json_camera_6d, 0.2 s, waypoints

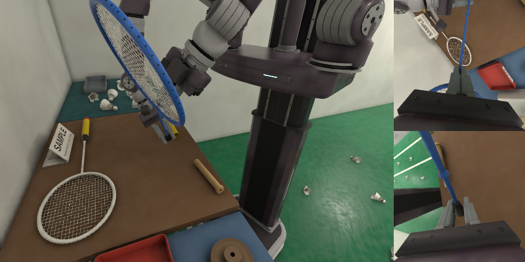R -102 23 724, 45 84 31, -85 51 -14, 24. L -83 -59 465, -62 66 42, 66 73 -18, 6. Base. Camera 490, 2 -86 -50
{"right": {"position": [-0.102, 0.023, 0.724], "rotation": [0.275, 0.199, -0.940, -0.848, 0.510, -0.140], "gripper": 0.024}, "left": {"position": [-0.083, -0.059, 0.465], "rotation": [0.426, -0.172, 0.888, 0.661, 0.730, -0.176], "gripper": 0.006}, "base": [0.000, 0.000, 0.000]}

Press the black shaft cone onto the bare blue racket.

{"right": {"position": [-0.101, 0.015, 0.693], "rotation": [0.274, 0.197, -0.941, -0.847, 0.513, -0.139], "gripper": 0.000}, "left": {"position": [-0.083, -0.059, 0.465], "rotation": [0.426, -0.171, 0.888, 0.660, 0.730, -0.177], "gripper": 0.000}, "base": [0.000, 0.000, 0.000]}
